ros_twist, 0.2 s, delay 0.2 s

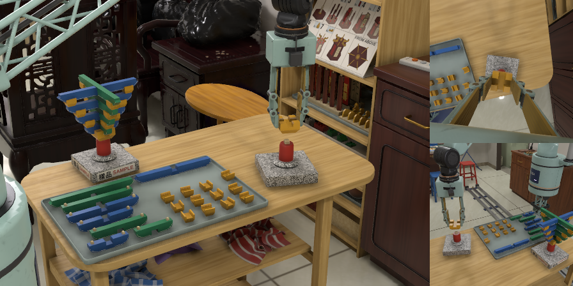R 976 376 180, 0 0 -100, 93 -36 0, 55. Base. Camera -79 -1015 923, 46 78 -43, 86 -51 -1

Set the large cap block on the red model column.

twist: {linear: {x: 0.001, y: 0.000, z: -0.060}, angular: {x: -0.01, y: 0.02, z: 0.00}}
gripper: {position: 0.045}
cmd_vel: {linear: {x: 0.000, y: 0.000}, angular: {z: 0.00}}
